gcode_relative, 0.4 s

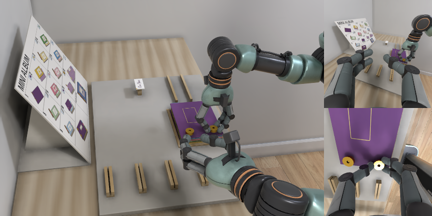R 343 -219 862, 0 1 -100, -99 -16 0, 16, tips 0 -17 145, 12 16 146, -12 16 146. L 474 41 1045, 28 -94 -20, -96 -29 0, 23, tips 0 21 145, 12 -20 146, -12 -19 146. Base. Camera 669 601 1554, -17 -79 -59, -98 18 3

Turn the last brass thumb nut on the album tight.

T1 G91 G1 X-0.2 Y0.5 Z0.3 A-0.4 B-0.2 C22.5 S24.3
T1 M100 (thumb) 0.0 -5.3 0.7
T1 M100 (index) 0.0 4.7 0.5
T1 M100 (middle) 0.0 5.1 0.6
T2 G91 G1 X0.0 Y0.0 Z0.0 A0.0 B0.0 C0.0 S23.2
